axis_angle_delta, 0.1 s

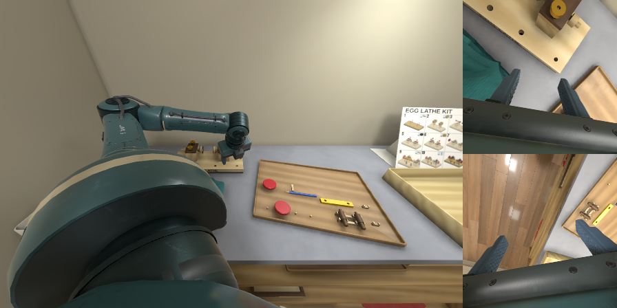R 479 -95 334, 0 0 -100, 0 100 0, 110. L 354 500 127, 17 41 -90, 98 -17 11, 62. Base. Head 57 34. Camera 77 74 498, 45 69 -56, 84 -54 0

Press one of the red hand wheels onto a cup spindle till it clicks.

left position: 2.7 -5.1 -0.9; rotation: 0.85 -0.03 -0.53 10.3
base: 0.0 0.0 0.0
